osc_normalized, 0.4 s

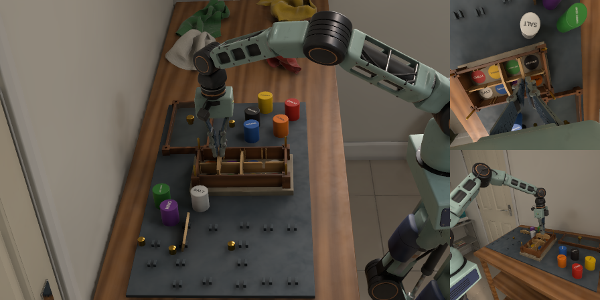R 585 -196 108, 0 0 -100, 100 -10 0, 5. Base. Camera 548 1333 1261, 1 -80 -60, -100 4 -7

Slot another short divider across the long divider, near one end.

[0.002, 0.000, -0.145, 0.000, 0.000, 0.000, 1.00, 0.000, 0.000, 0.000]
